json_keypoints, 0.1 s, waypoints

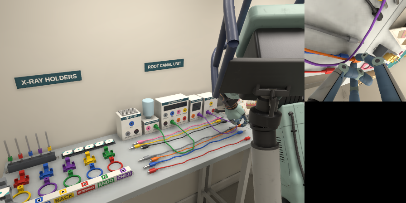R 435 -280 44, 0 -55 -84, -1 -84 55, 19, tips 0 28 102, 12 2 145, -11 2 145. Base. Camera -197 583 553, 83 -44 -36, -47 -88 -2
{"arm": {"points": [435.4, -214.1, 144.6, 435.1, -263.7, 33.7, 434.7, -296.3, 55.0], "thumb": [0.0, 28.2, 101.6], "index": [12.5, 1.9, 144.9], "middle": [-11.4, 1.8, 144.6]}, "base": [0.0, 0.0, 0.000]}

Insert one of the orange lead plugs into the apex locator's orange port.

{"arm": {"points": [391.1, -214.0, 203.3, 400.1, -261.5, 92.8, 404.2, -282.0, 104.5], "thumb": [0.0, 27.9, 102.1], "index": [-5.8, -1.5, 135.3], "middle": [6.1, -0.7, 135.7]}, "base": [-0.5, -0.6, 0.000]}
